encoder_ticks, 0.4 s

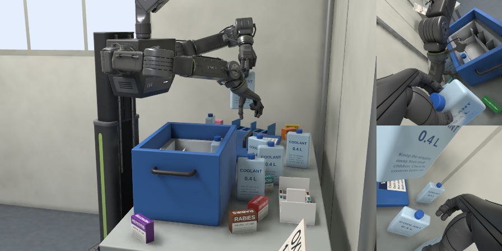R joints 93 28 -100 99 77 -45 22, 528 24 252, 2 2 -100, 57 82 3, 55, tips 13 6 105, 20 72 105, 5 73 105, -8 34 55, -18 33 50. L joints 112 51 -93 114 104 -67 9, 457 117 397, -7 9 -99, -56 82 12, 29, tips 13 -18 104, 19 -60 105, 5 -59 105, -9 -36 47, -18 -35 43. Torso joints 700. Base. Camera 1131 -1428 580, -50 83 -23, 86 51 0
3106,2368,915,3177,2927,1538,2302,55,13,6,105,20,72,105,5,73,105,-8,34,55,-18,33,50,3321,2634,993,3348,3231,1281,2151,29,13,-18,104,19,-60,105,5,-59,105,-9,-36,47,-18,-35,43,700,0,0,2048

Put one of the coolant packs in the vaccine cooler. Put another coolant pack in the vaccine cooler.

3037,2167,950,2884,3131,1465,1918,54,12,6,105,20,72,105,5,73,105,-8,34,55,-17,33,50,3323,2633,994,3348,3233,1280,2151,14,15,-44,95,18,-46,101,5,-47,100,-8,-35,47,-18,-35,42,700,0,0,2048
